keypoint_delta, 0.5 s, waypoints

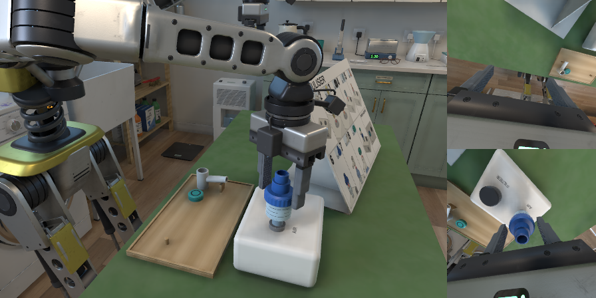R 94 280 435, 0 100 0, 61 0 -79, 62. L 84 133 887, 0 100 0, -31 0 -95, 110. Camera 1251, 0 43 90, 100 -1 0

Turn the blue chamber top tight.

R500500500468500429532500571 L500500500
